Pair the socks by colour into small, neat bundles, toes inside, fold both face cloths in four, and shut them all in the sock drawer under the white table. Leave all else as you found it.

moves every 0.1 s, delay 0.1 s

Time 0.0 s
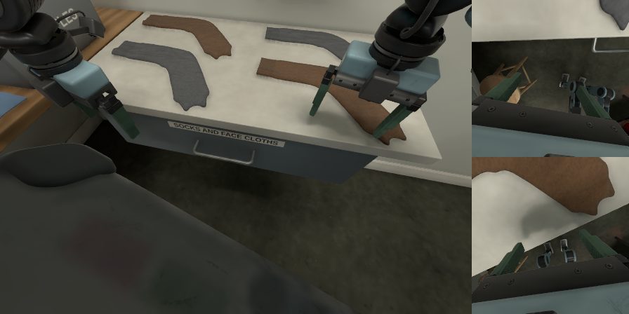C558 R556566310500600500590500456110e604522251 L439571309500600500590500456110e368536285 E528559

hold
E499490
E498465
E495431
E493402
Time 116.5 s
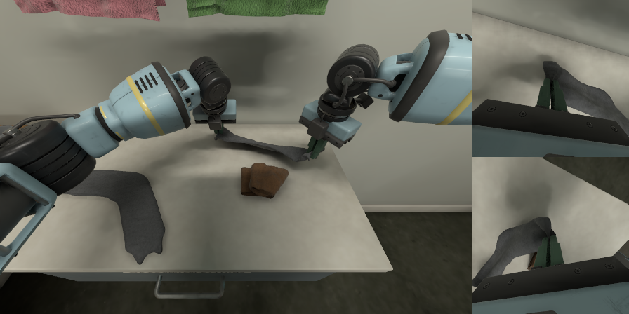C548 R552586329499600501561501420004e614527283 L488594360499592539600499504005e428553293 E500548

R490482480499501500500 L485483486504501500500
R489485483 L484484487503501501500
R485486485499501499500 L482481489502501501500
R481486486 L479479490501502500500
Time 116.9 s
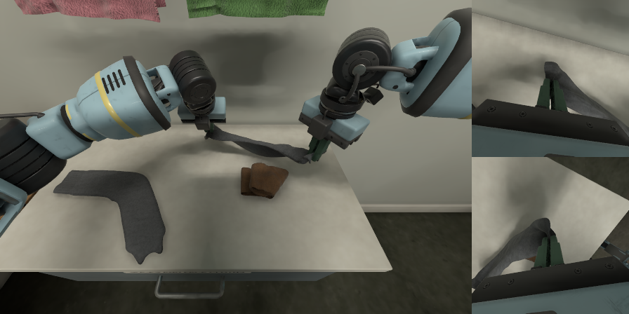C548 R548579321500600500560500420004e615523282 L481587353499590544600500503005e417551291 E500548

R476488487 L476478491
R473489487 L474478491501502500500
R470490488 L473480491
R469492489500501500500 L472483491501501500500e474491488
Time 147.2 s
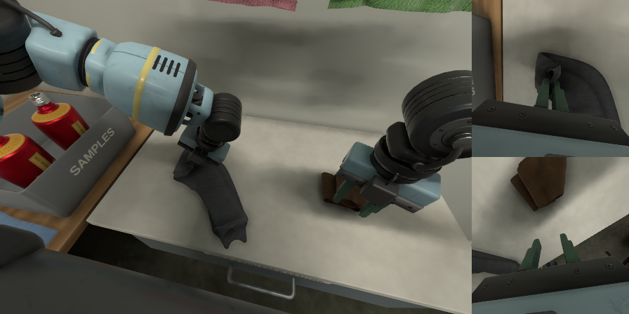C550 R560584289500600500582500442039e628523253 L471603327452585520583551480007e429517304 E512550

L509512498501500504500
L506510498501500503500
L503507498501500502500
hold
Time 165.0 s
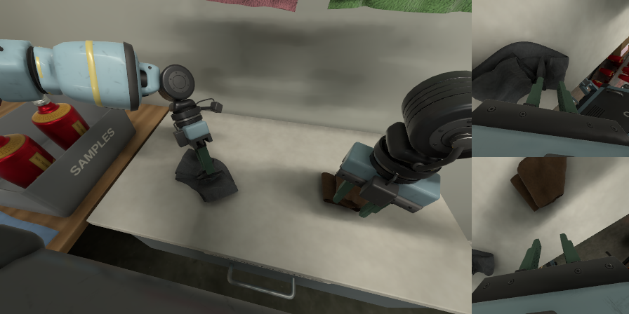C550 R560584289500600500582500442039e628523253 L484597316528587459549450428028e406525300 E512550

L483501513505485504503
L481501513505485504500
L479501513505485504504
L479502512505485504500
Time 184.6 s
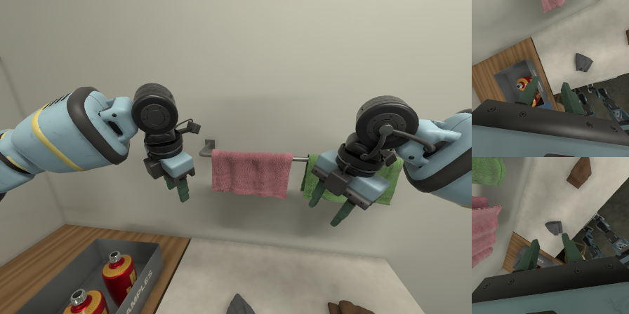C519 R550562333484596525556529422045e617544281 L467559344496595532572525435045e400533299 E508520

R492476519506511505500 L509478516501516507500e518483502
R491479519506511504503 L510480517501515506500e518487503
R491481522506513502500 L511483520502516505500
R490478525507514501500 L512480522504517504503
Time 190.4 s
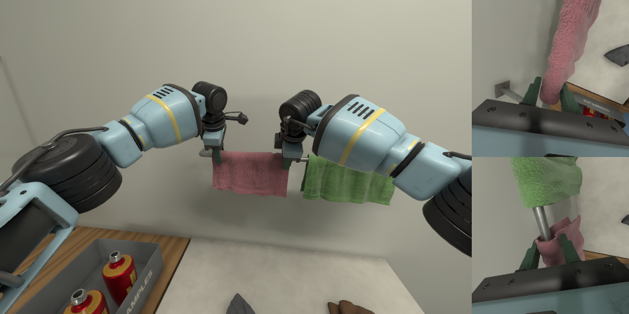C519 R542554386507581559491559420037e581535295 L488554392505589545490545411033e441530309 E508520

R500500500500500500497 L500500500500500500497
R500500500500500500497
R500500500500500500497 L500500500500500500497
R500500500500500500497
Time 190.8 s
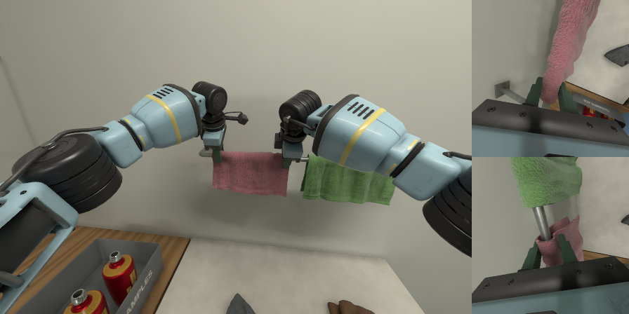C519 R542554386507581559491559420031e581535295 L488554392505589545490545411028e441530309 E508520

R500500500500500500497 L500500500500500500497
R500500500500500500497
R500500500500500500497 L500500501500500500497
R500501500500500500497
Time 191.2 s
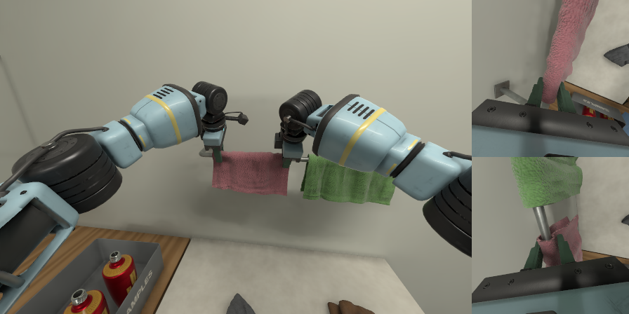C519 R542554386507581559491559420026e581535295 L488554392505589544490545411024e441530309 E508520

R500501499499500500497 L500499501501500500497
hold
R500501499500500500497 L500499502500500500497
hold
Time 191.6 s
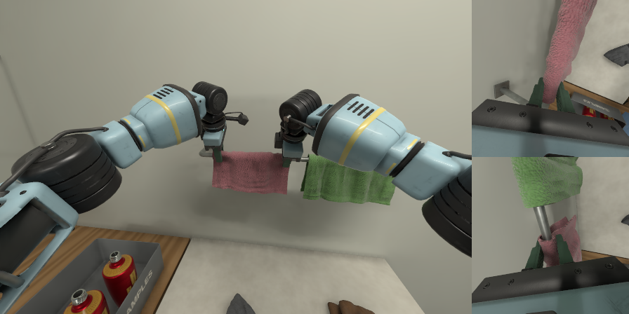C519 R542554387507581559491559420023e581535295 L488554392505589544490545411022e441530309 E508520

R500502499499500500497 L500499502501500500497
hold
R500502499499500500497 L500499502501500499497
hold
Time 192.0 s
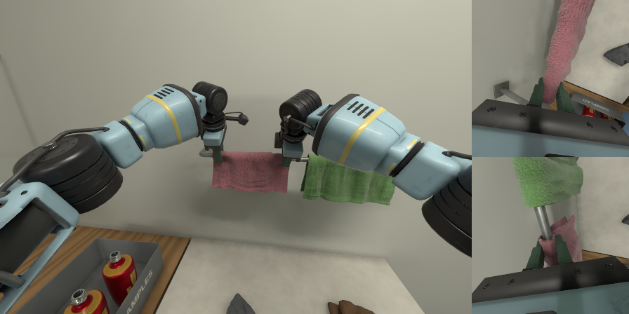C519 R542554387507581559491559420022e581535295 L488554392505590544490544411022e441530309 E508520

R500502498500500500497
hold
hold
hold
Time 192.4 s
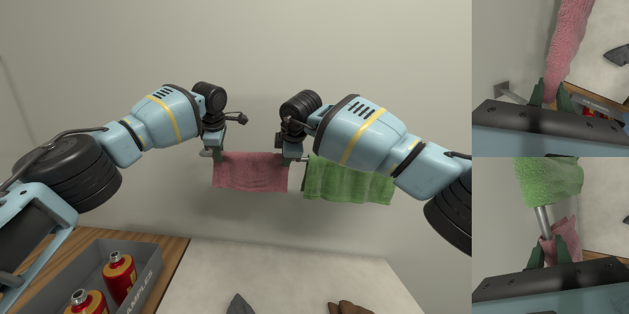C519 R542554387507580560491560420022e581535295 L488554392505590544490544411022e441530309 E508520

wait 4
R500501499 L500499501
R500501500
R500500500499500500497 L500499500501499500497
hold
R500499499499500500497 L500498499500500500497
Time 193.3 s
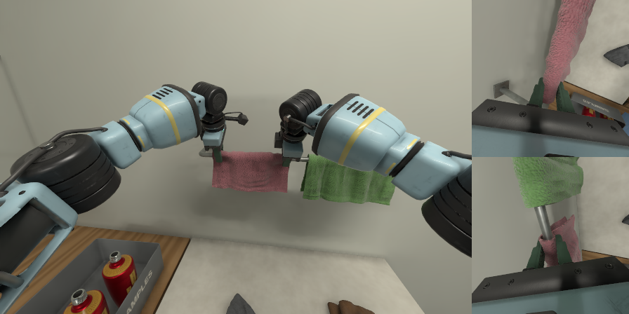C519 R542553387507581559491559420022e581535295 L488554392505589545491545411022e440530309 E508520

R500498499
R500497498 L500497499
L500496498
R500497498 L500496498
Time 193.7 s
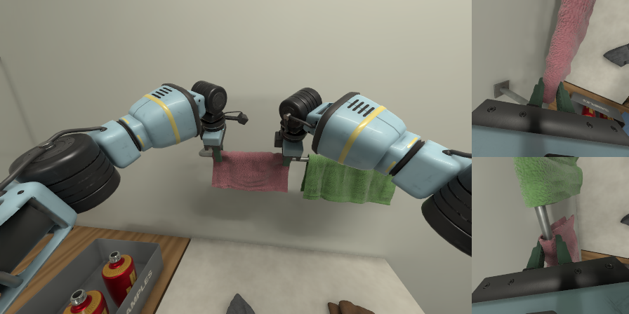C519 R542553386507581558491559419022e580535295 L488554391505589544490545411022e440530309 E508520

R500497498 L500497498
L500499499500500500497
L500500500500500500497
hold
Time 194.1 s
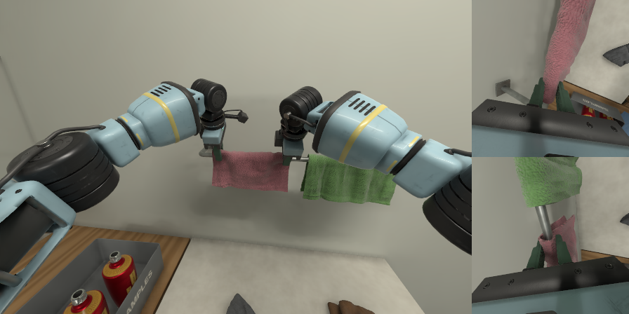C519 R542552386507581558491559419022e581534295 L488553391505589545490545411022e440529309 E508520

hold
hold
L500500500500500500497
hold
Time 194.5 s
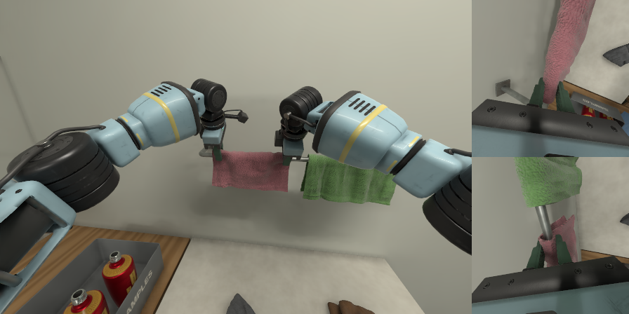C519 R542552386507581558491559419022e581534295 L488553391505589545490545411022e440529309 E508520

hold
R500499499501500500496 L500499500500500500496
R500498498 L500499499
L500498499
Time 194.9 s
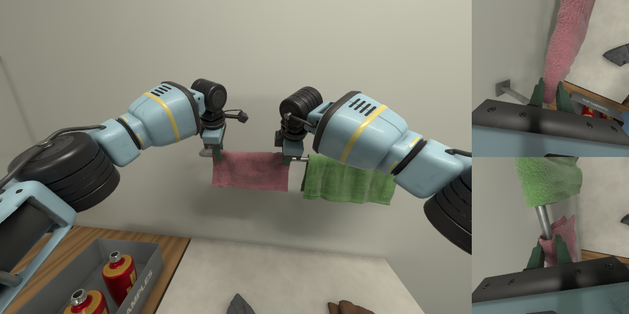C519 R542552386507581559491559420021e581534295 L488553391505590544490545411021e440529309 E508520

R499497498
R499497497 L500497498
R499497497
R500497497 L500497498
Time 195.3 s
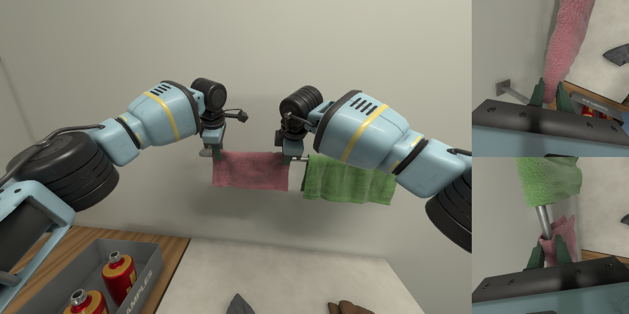C519 R542552385507581559491559420022e581534295 L488552390505589544490545411021e440529309 E508520

R500497497 L500497498
R499496497 L500497498501500500506
L499497498
R499497497
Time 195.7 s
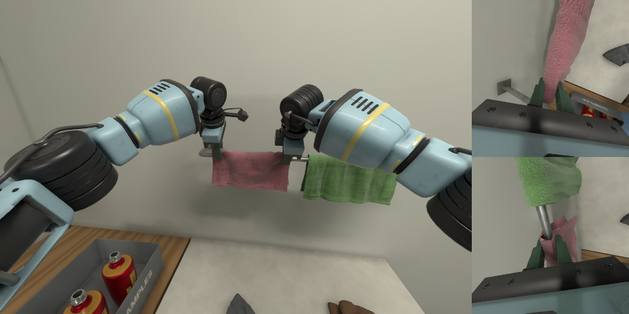C519 R542551385507581559491559420022e581534295 L488552390505589545490545411021e440529309 E508520

L500498499500500500506
R500499499 L500499499499500500506
R500499499 L500500499499500500506
R500498498 L500500500500500500506
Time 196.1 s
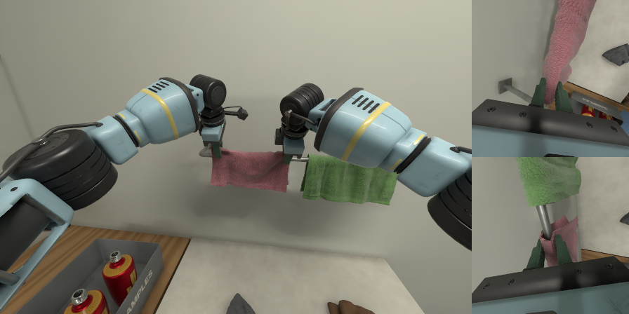C519 R542551385507580559491559420021e582533295 L488550390505589545490545411017e440528309 E508520

L500500499
R500497498 L500499499500500500506
L500499499
R500498498500500500506 L500499499500500500506
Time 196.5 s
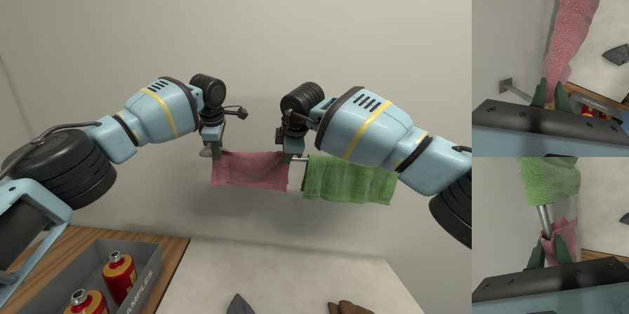C519 R542550384507581559491559420021e582533295 L488550390505589545490545411016e439528309 E508520

R500498498 L500499499
R500499499499500500506 L500499499500500500506
R500500500499500500506 L500498499
R500500500500500500506 L500499500499500500506
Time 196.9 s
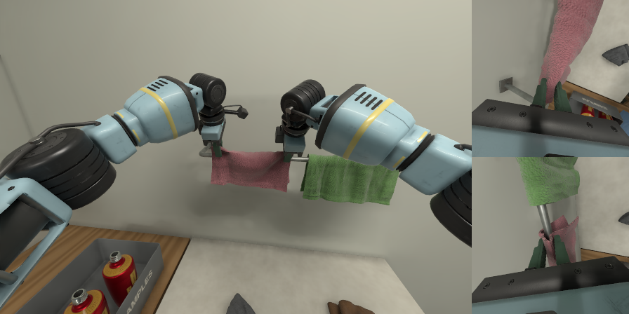C519 R542549383506581559491559420016e582533295 L488549389505589545490546411015e439528309 E508520

R500500500500500500506 L500499500
R500500500500501500506 L500498500500500500506
R500499500500501500506 L500498499e498495498
R500499500500500500506 L499498499500500500506
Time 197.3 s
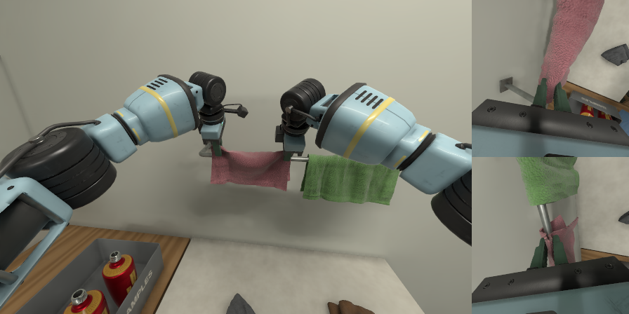C519 R541548383507580559491559420013e582532294 L488549389505589545490545411014e439528309 E508520

R500499499499500500506
R501501500499500500506 L500500500
R500501501500500500506
R500501501500500501506
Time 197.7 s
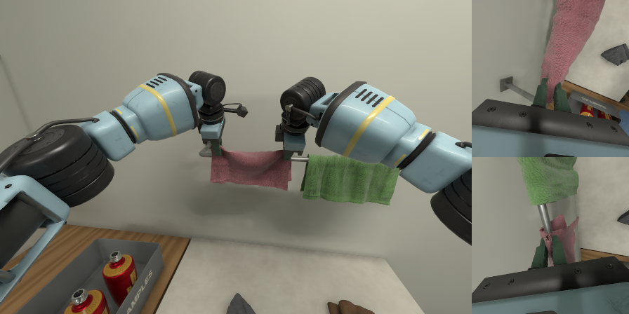C519 R542548383507581558491559420010e582532294 L487549389505589545490545411013e439527308 E508520

hold
R501502501500500500506
R501502501
hold
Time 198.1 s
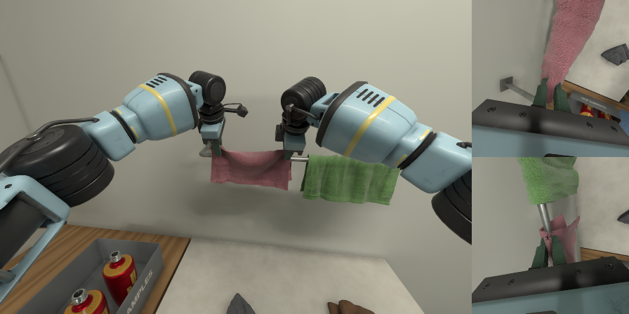C519 R541548383506581559491559420009e582532294 L488549389505589545490545411013e439527308 E508520

hold
R501502501500501500506
hold
hold
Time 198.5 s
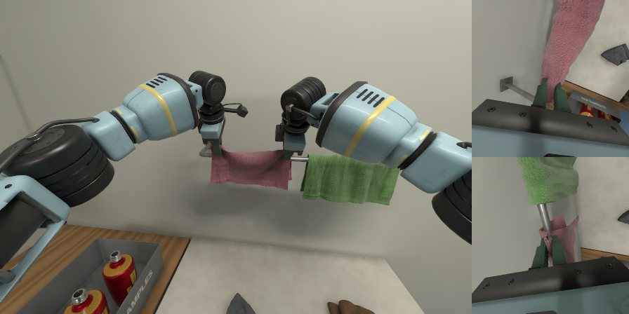C519 R541548383506581559491559420009e582532294 L488549389505589545490545411013e439527308 E508520

hold
hold
hold
hold
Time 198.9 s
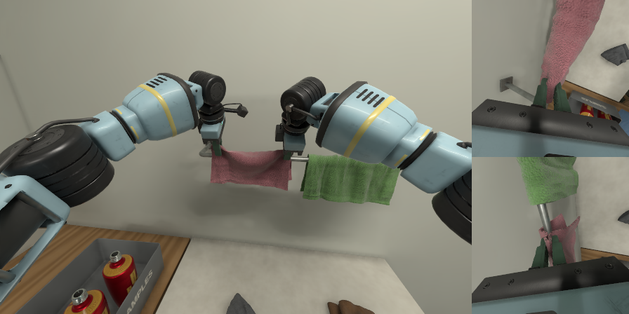C519 R541548383506581559491559420009e582532294 L488549389505589545490545411013e439527308 E508520

hold
hold
hold
hold
hold
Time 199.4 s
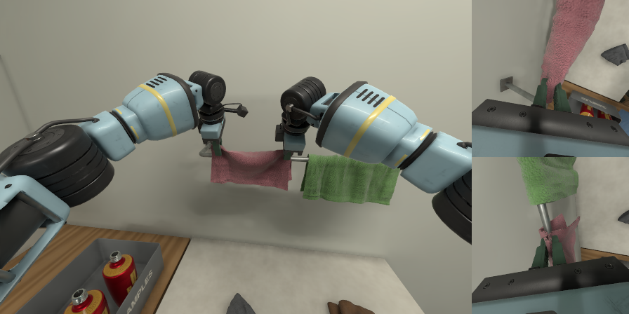C519 R541548383506581559491559420009e582532294 L488548389505589545490545411013e439527308 E508520

hold
hold
R501500501499500500490 L500496500500500500490
R501496499 L500492498
R500491496499500500500 L500487495501500500500
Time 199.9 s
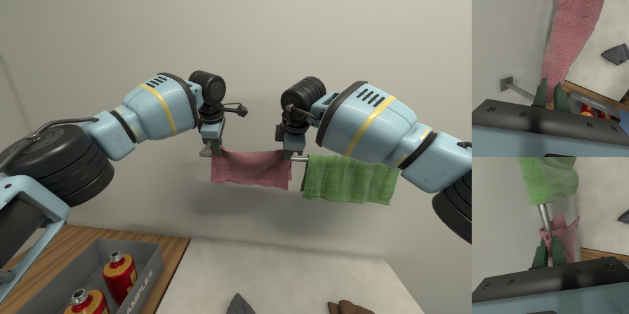C519 R541547382506581559491559420008e582532294 L487548389505589545490545411013e439526308 E508520

R499488494498500500500 L499484492502500500495
R498481488 L498480488503500500495
R498478483499500500500 L496479484503500500495
R498480480498500500500 L496480480503500500500
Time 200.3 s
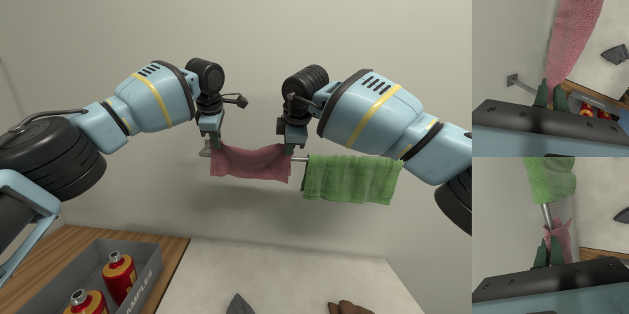C519 R541542379506582557491557419006e581528293 L487541385505588547490547412011e437523306 E508520

R499483479 L497483479
R499486478497500501500 L498486478501501500500
R500488476496500501500 L499488476
R500490474496500500500 L499490474e485492493
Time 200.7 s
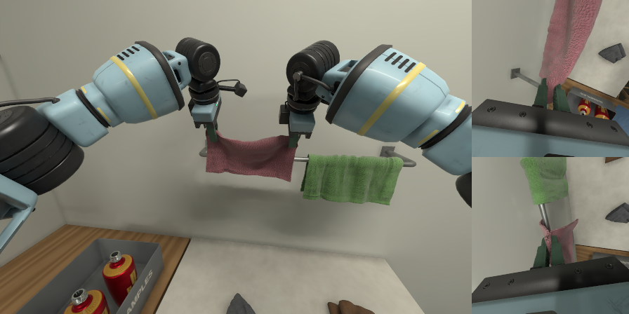C519 R541534370506583555490555417006e584524291 L486533376505586550490550414011e430520304 E508520

R501492472497500500500 L500492472
R501495472496500501500 L500495472499500500500
R501499473496500501500e513494493 L500499473498500500500
R500503473496500500500e515489489 L500503473497500500500
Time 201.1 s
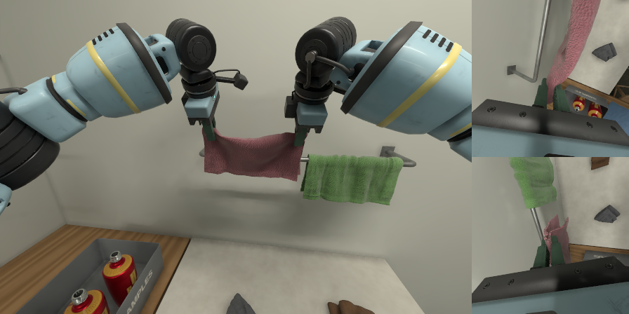C519 R541530358505586551490551415006e590522288 L486530364506586550490550414011e424517302 E508520

R501507472495500500500e516487487 L500507472496500501500
R501510471494500501500e516494489 L500510473495500501500
R502512473495500501500e515496490 L501512474495500501500
R502514477495500501500e514496490 L501513477495500501500
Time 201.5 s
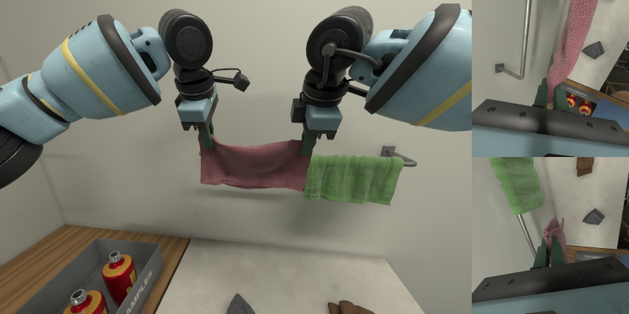C519 R542533346505589545490546412006e597518283 L486532352505589546490546412011e419517300 E508520

R502517481494500501500e512500494 L501517481495500501500
R501517484494500501500 L502518484495500500500
R501518485495500501500 L501518486495500501500
R502520486495500500500 L501520487495500501500
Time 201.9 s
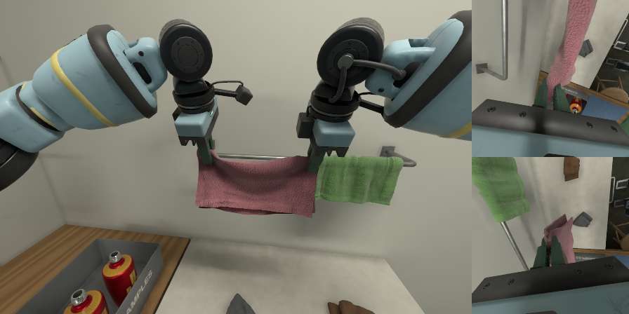C519 R543540337504592539490539408006e602518280 L487539343504592539490540409011e417519300 E508520

R502524487494500500500 L502524488495500501500e496507502
R501527490494500501500 L502527490494500501500
R501527492495500501500 L502527492495500500500
R501527494495500501500 L501527494496500500500
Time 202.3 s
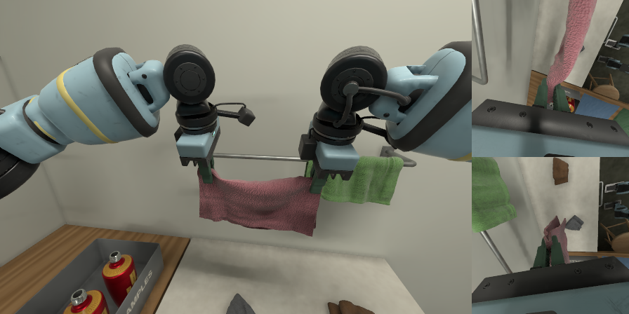C519 R543550332504595532489532406006e606522281 L488549338503595532489532406011e415523302 E508520

R501524496496500501500 L501524496496500501500
R501518497497500500500 L501518498497500501500
R501512498498500500500 L501512499498500500500
R500506499
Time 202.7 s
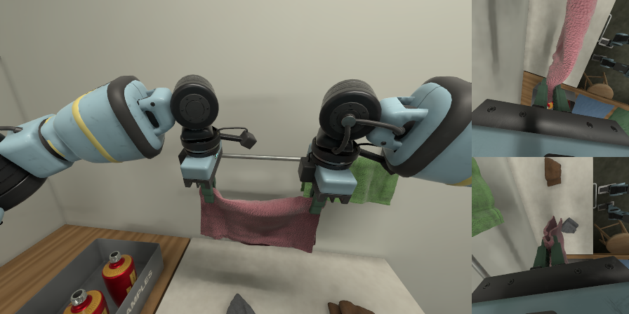C519 R544560329503596527489527404006e609527282 L488559335502596527489527404011e415528303 E508520

L500501500
L500500500
hold
hold
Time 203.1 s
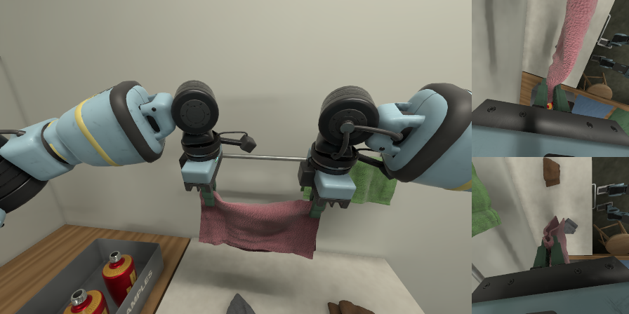C519 R544561329503596526489526404006e609528282 L488561335503597526489526404011e414528304 E508520

E499503
E494519
E485547
E476575
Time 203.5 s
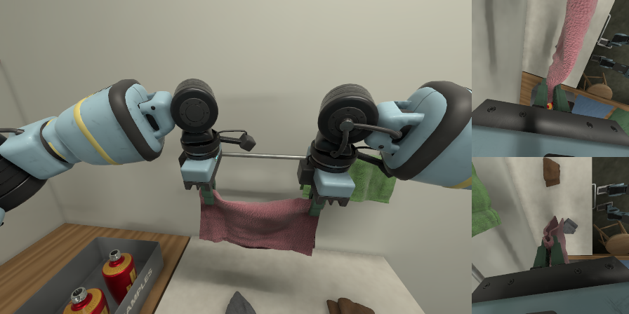C521 R543561330503597526490526404006e608528283 L488560335503597526490526404011e414528303 E508521

E472589
E475579
E483551
R500500500
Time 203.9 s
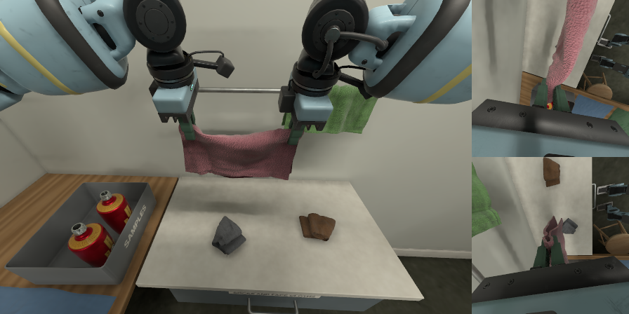C540 R532553335500596526500526404006e602520295 L476552335500597526500526403011e406520295 E502540

hold
hold
hold
hold
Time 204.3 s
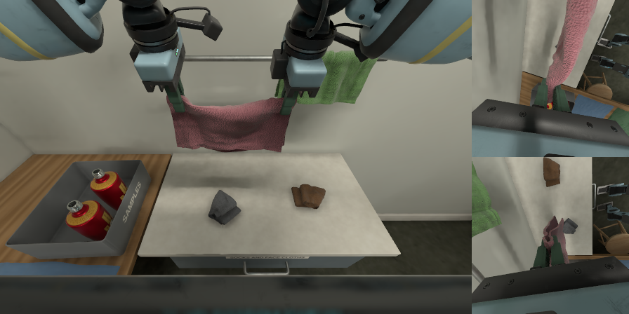C544 R528551337499596526503526404006e600518299 L473550335499597526503526404011e404518293 E500545

hold
hold
hold
hold
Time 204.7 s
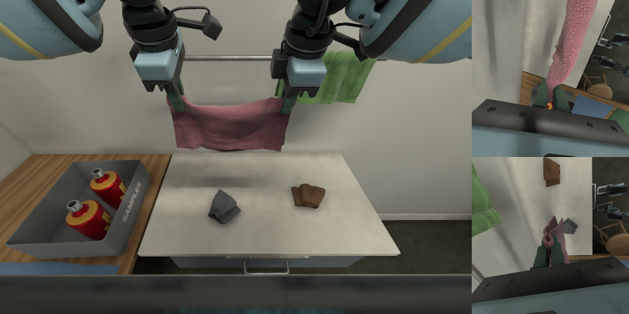C544 R528551337499596526503526404006e600518299 L473550335499597526503526404011e404518293 E500545

hold
hold
hold
hold
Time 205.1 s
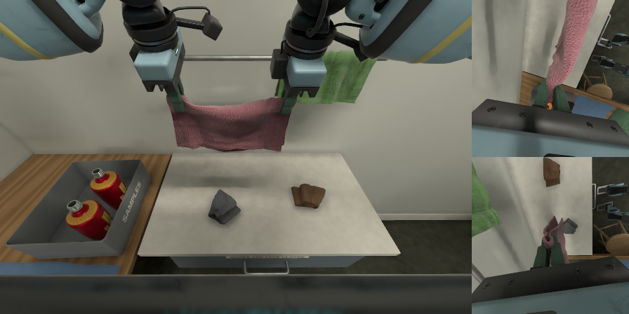C544 R528551337499596526503526404006e600518299 L473550335499597526503526404011e404518293 E500545

hold
hold
hold
R500503501499500500500 L500503501
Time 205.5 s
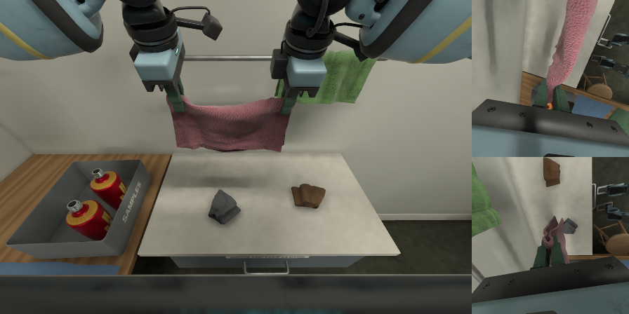C544 R528551337499596526503526404006e600518299 L473550335499597526503526404011e404518293 E500545

R500511502498500500500e500514509 L500511502499500500500e501517510
R500519503498500500500e501527517 L500520503498500500500e501533519
R501527503498500500500e502536521 L500527503e501543524
R500524501499500500500e502536519 L500524502500500500500e501541521
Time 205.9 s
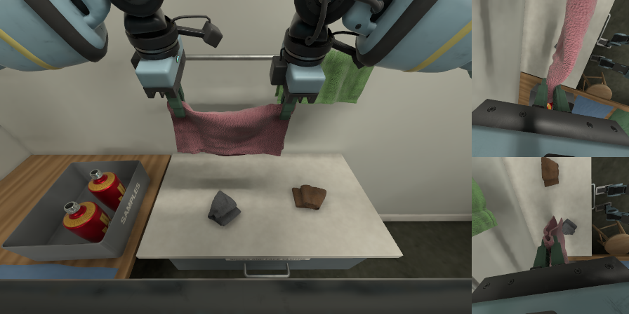C544 R528554334499597524503524403006e600522300 L473554332499597524503524403011e404523294 E500545

R500523499e501534517 L500524499e501538518
R500521498e500532515 L500522498e502535516
R500521498e500532513 L499521498e503535515
R500517499e499528511 L499517499e504530512
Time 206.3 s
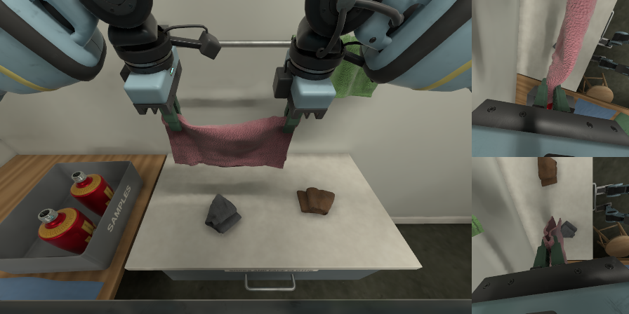C544 R529554324499597523503523403006e600526296 L473554322499597524503524403011e404530291 E500545

R500516500500500500500e498525509 L500516500e504525510
R500514500e499522508 L500515500e503521508
R500518499e498526508 L500518499e502523508
R500519498500500500500e498528509 L500519499e502523507
